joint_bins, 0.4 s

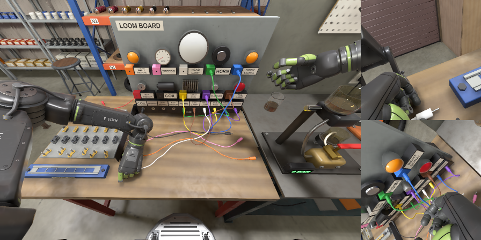R joints 79 76 -52 102 -62 70 -75, 475 -264 352, 14 98 -16, 57 -21 -80, 11, tips 18 29 106, 18 65 108, 6 44 74, -10 40 66, -22 39 60. L joints 96 29 -128 102 -64 89 70, 317 228 3, 1 39 -92, 100 -1 0, 12, tips 17 -28 106, 17 -66 108, 6 -44 74, -10 -40 67, -21 -39 60. Torso joints 431. Base. Head 0 47. Camera 102 -2 540, 68 0 -73, 0 -100 0

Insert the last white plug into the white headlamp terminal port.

128 128 128 128 128 128 128 28 128 128 128 128 128 128 128 128 128 128 128 128 128 128 128 116 132 138 125 119 134 131 30 128 128 128 128 128 128 128 128 128 128 128 128 128 128 128 128 128 128 128 128 128
